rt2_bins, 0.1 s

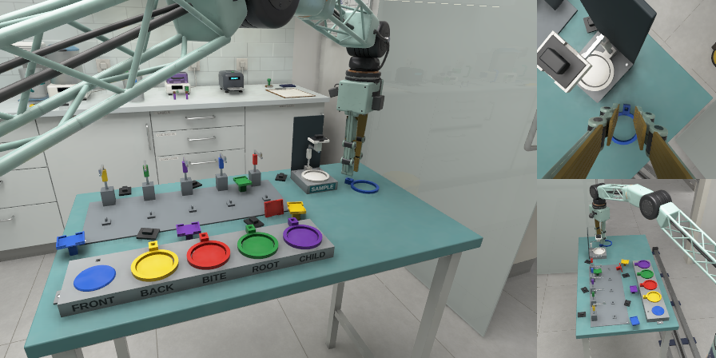R 611 -902 55, 0 0 -100, 56 -83 0, 32. Base. Camera -153 -353 411, 85 -33 -41, -35 -94 2

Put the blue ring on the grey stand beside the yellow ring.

0 128 128 121 128 128 128 209 128 128 128
